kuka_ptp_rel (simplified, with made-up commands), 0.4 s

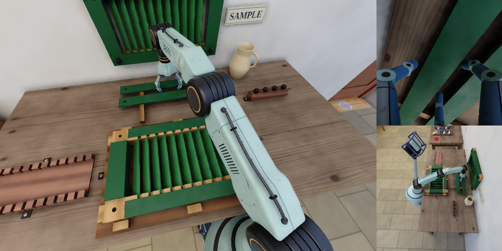R joints -16 53 31 -4 82 -164, 654 182 17, 6 0 -100, -100 -1 -6, 94, tips 0 -56 147, 48 28 146, -47 28 147. Torso joints 194. Base. Head -11 56. Camera 46 196 517, 55 -11 -83, -19 -98 0

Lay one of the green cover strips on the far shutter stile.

GRIP(71.9)
SET_thumb({thumb_x 0.0, thumb_y 10.8, thumb_z 0.0})
SET_index({index_x -9.8, index_y -6.6, index_z -0.1})
SET_middle({middle_x 10.2, middle_y -6.4, middle_z -0.1})
